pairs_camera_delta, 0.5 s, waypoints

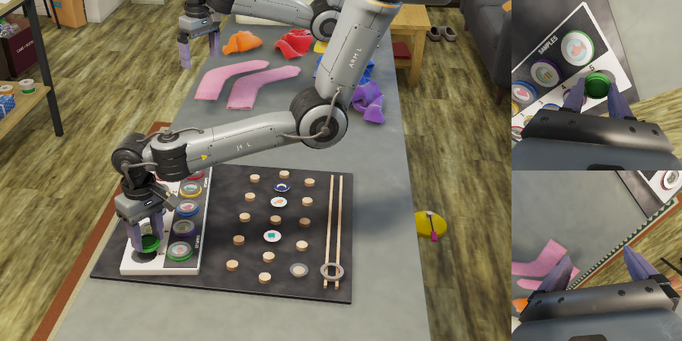R -152 -308 1580, 1 83 56, -69 41 -60, 94. L -230 144 1222, 1 83 56, -71 40 -58, 43. Base. Camera 859, -1 -83 -56

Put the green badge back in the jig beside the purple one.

R: position x=+0 y=+0 z=+0 rotation rx=+0.0 ry=+0.0 rz=+0.0 | L: position x=-9 y=+19 z=+2 rotation rx=-0.1 ry=-0.1 rz=+0.1 grip=-5 | base forward=+0 left=+0 turn_left=+0.0
